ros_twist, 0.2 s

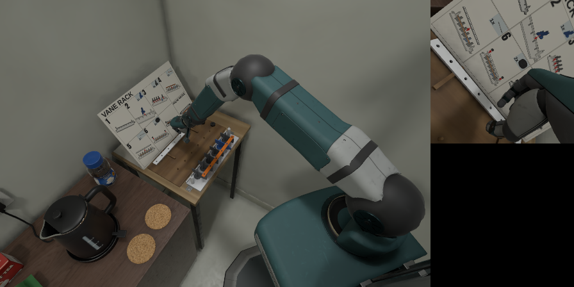R 679 261 86, 14 -18 -97, 77 64 -1, 16, tips 15 25 124, 16 69 126, 6 43 74. Base. Camera -9 342 878, 59 -20 -79, -32 -95 0

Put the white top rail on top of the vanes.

twist: {linear: {x: 0.116, y: 0.096, z: -0.077}, angular: {x: 0.03, y: 0.04, z: 0.00}}
gripper: {position: 0.016}
thumb: {thumb_x: 0.000, thumb_y: 0.000, thumb_z: 0.000}
index: {index_x: 0.000, index_y: 0.000, index_z: 0.000}
middle: {middle_x: 0.000, middle_y: 0.000, middle_z: 0.000}
cmd_vel: {linear: {x: 0.000, y: 0.000}, angular: {z: 0.00}}
